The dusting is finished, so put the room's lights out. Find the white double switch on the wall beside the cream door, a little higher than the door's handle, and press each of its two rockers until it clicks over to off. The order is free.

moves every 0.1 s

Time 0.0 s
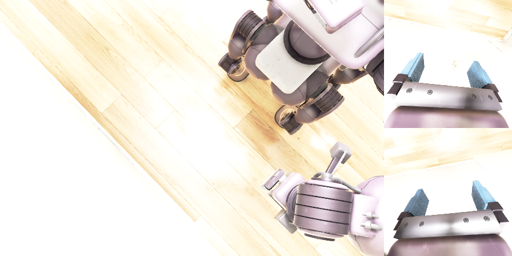C583 R486682346500600500571500429094e462678419 L545686239500600500570500428094e625670231

L500500500500500500460
L494502501498500502460
L486506503495500505460
L474511506492500508500
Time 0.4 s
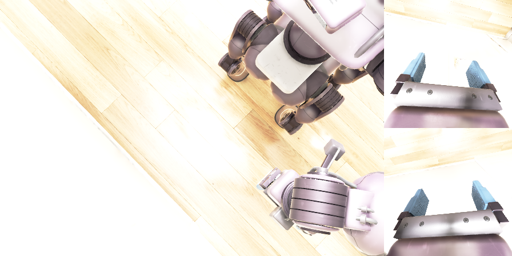C583 R486682346500600500571500429094e462678419 L541688240496600496570500428081e624670232

L464515508490500511460e482505496
L457518510488500512460
L453520509487500513460
L450519510487501513460e468506498
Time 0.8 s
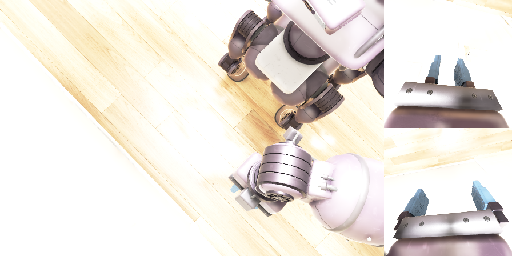C583 R486682346500600500571500429094e462678419 L523695244479596479570500429024e615671231

L449518510487501514469
L449519508488500514500
L449518506488500513500
L448517504487500513500
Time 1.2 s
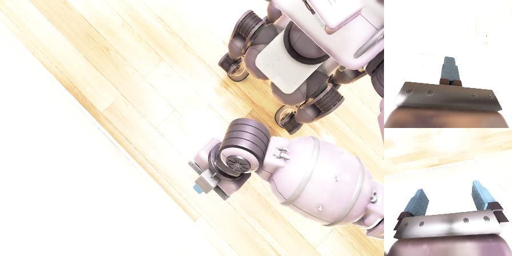C583 R486682346500600500571500429094e462678419 L502703247463585464570500428000e601673231

L448516502487500513500
L450515498487500513500e467504509
L454512494487500514500e471504509
L461508491488500513500
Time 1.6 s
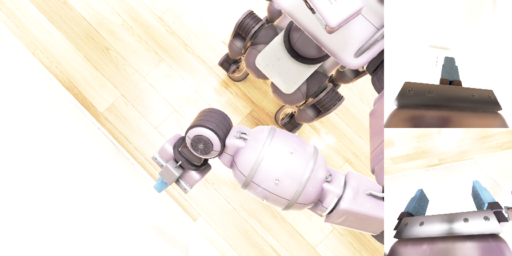C583 R486682346500600500571500429094e462678419 L482708246448569449570500429000e587675235

L469505489490500511500
L477502488492500508500
L486500490494500506500
L493499494
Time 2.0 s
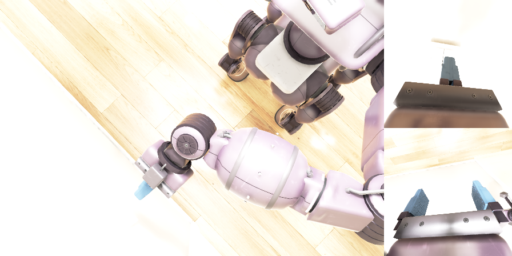C583 R486682346500600500571500429094e462678419 L474709242442558443570500429000e581678236

hold
hold
hold
L500500499
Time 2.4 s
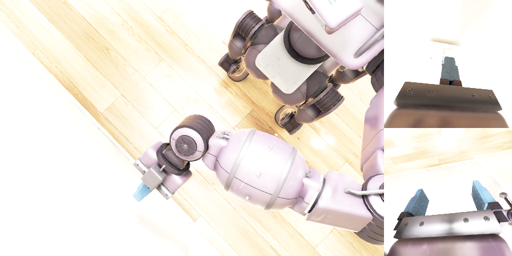C583 R486682346500600500571500429094e462678419 L473709242442558443570500429000e581678236

L496499494
L492500488
L490501486
L490501488
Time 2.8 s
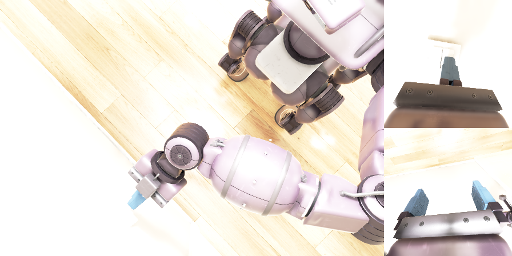C583 R486682346500600500571500429094e462678419 L470709237442558443570500429000e580679236

L492499492
L495499495
L500501501
L502501507
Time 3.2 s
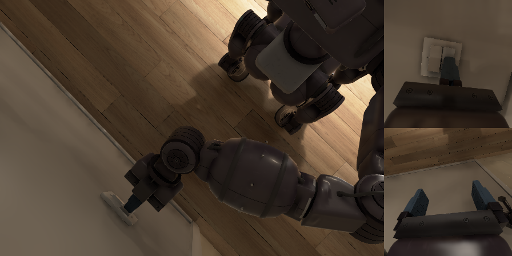C583 R486682346500600500571500429094e462678419 L469709236442558443570500429000e578680236

L501501513
L497498516
L491499513
L487501507
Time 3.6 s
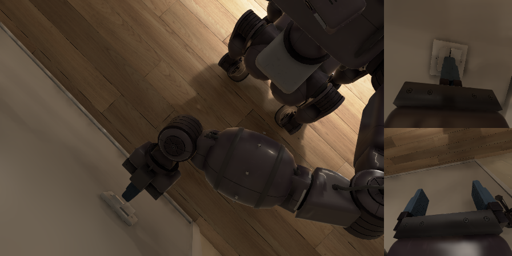C583 R486682346500600500571500429094e462678419 L467709242442558443570500429000e576679238

L488502499
L492500495
L496499495
L497500497
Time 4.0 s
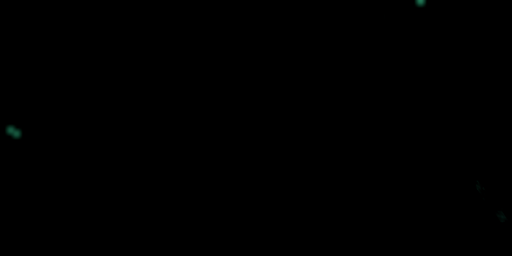C583 R487682346500600500571500429094e462678419 L465709241442558443570500429000e573680239

L497500498
hold
hold
L505499505499501501540e506493501
L514496514499501501540e510489501
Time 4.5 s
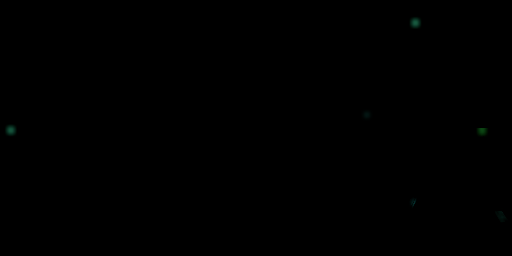C583 R486682346500600500571500429094e462678419 L466709242441557443570500428000e574679239

L524486524500500500540
L530477530501500500540
L530471529500500500540
L527470527500500500540
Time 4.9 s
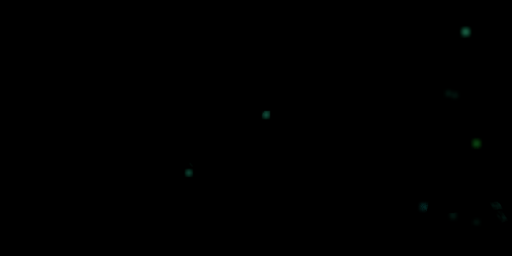C583 R486682346500600500571500429094e462678419 L477699253441557443570500428032e581673240

L521474521500500499540
L515482515500500499540
L507491507500500500540
hold
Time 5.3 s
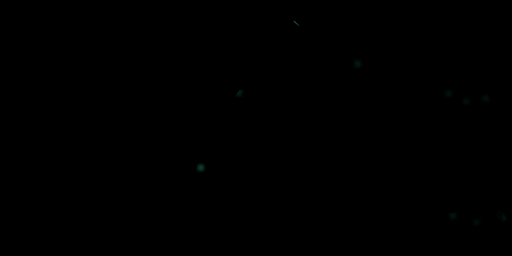C583 R486682346500600500571500429094e462678419 L483693259441557443570500428089e585668242

hold
L500499500
L501499500
hold
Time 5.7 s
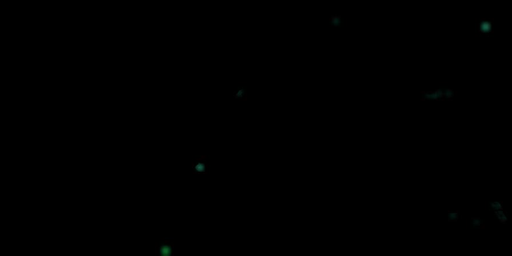C583 R486682346500600500571500429094e462678419 L483693259441557443570500428093e585668242

hold
hold
hold
hold
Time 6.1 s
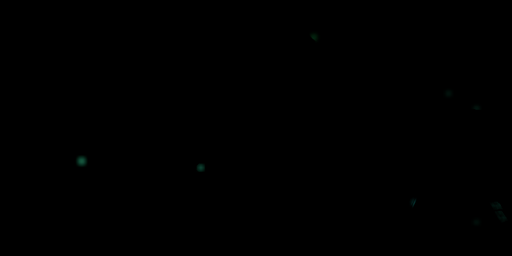C583 R486682346500600500571500429094e462678419 L483693258441557443570500428093e585668242

hold
hold
hold
hold
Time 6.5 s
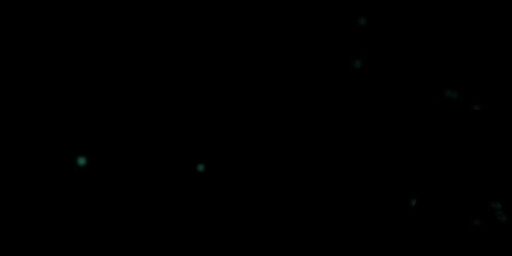C583 R486682346500600500571500429094e462678419 L483693258441557443570500428093e585668242

hold
hold
hold
hold
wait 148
done
